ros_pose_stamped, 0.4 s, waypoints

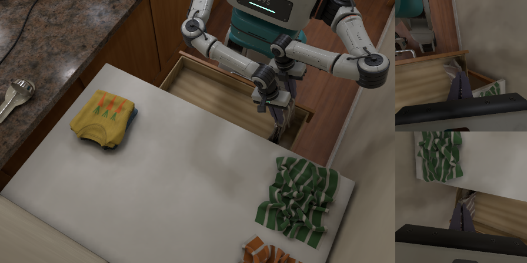R 390 227 919, -7 38 -92, 1 -92 -38, 4. L 260 226 919, -2 38 -93, 0 93 38, 3. Base. Camera 1093 274 2121, -38 -22 -90, -49 87 0
right_pose: {position: {x: 0.3904, y: 0.2273, z: 0.9189}, orientation: {x: -0.980, y: -0.010, z: 0.034, w: 0.194}}
right_gripper: {position: 0.0037}
left_pose: {position: {x: 0.2596, y: 0.2257, z: 0.9191}, orientation: {x: 0.004, y: -0.981, z: -0.193, w: 0.007}}
left_gripper: {position: 0.0031}
base: {forward: 0.0000, left: 0.0000, turn_left: 0.000}

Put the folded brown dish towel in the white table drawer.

right_pose: {position: {x: 0.3924, y: 0.1059, z: 0.8241}, orientation: {x: -0.987, y: -0.011, z: 0.034, w: 0.155}}
right_gripper: {position: 0.0000}
left_pose: {position: {x: 0.2595, y: 0.1050, z: 0.8235}, orientation: {x: 0.006, y: -0.988, z: -0.154, w: 0.010}}
left_gripper: {position: 0.0000}
base: {forward: -0.0002, left: 0.0000, turn_left: 0.000}
